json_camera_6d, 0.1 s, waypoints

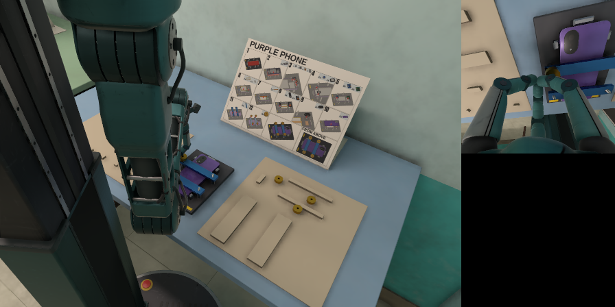R -169 -2 959, -6 73 68, 27 67 -69, 1, tips 0 -11 151, 5 3 149, -9 5 151. Base. Camera 719, 6 -73 -68
{"arm": {"position": [-0.169, -0.002, 0.959], "rotation": [0.960, -0.145, 0.239, 0.273, 0.671, -0.689], "gripper": 0.001, "thumb": [0.000, -0.011, 0.151], "index": [0.005, 0.003, 0.149], "middle": [-0.009, 0.005, 0.151]}, "base": [0.000, 0.000, 0.000]}

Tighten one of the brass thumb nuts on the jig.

{"arm": {"position": [-0.139, -0.011, 0.971], "rotation": [0.960, -0.150, 0.237, 0.275, 0.668, -0.691], "gripper": 0.000, "thumb": [0.000, -0.001, 0.146], "index": [-0.004, -0.002, 0.143], "middle": [0.004, -0.002, 0.142]}, "base": [0.000, 0.000, -0.001]}
